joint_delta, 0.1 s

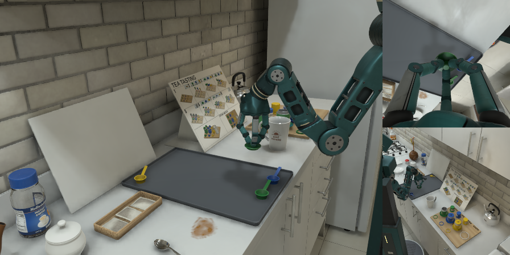R joints 21 20 131 -21 -111 -163, 416 -172 118, 3 -1 -100, -61 79 -3, 11, tips 0 -14 152, 12 7 152, -11 6 152. Torso joints 722. Base. Camera 899 746 539, -27 -90 -34, -95 30 -5

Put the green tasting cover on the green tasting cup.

R574506535487491483489t500508496i489493494m510494494 B500500500
